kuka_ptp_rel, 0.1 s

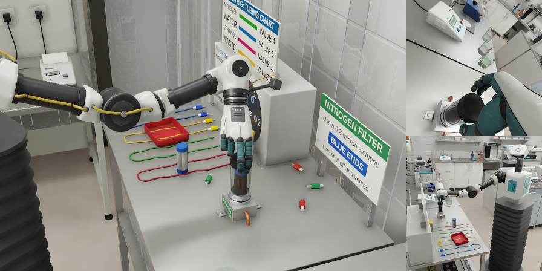R joints 57 24 41 -23 -114 106, 481 -555 164, 0 -1 -100, -72 -70 1, 65, tips 15 7 124, 24 87 126, 7 87 126, -9 40 66, -21 39 59. Torso joints 447. Base. Camera -372 -1217 865, 63 59 -51, 68 -73 0

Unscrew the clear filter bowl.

PTP_REL {A1 0.04, A2 -0.01, A3 -0.09, A4 -0.02, A5 0.04, A6 0.01}
